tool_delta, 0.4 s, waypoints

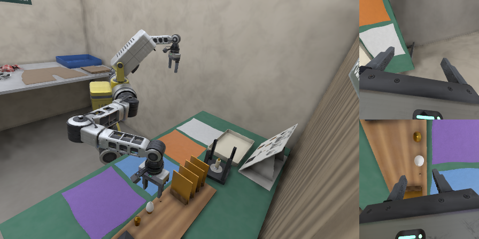R -31 621 480, 0 100 0, -87 0 49, 60. L -7 353 1365, 0 100 0, -41 0 91, 110. Base. Camera 1596, 6 50 86, 99 -13 0

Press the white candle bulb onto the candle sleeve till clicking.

R506502527500500500500 L500500500
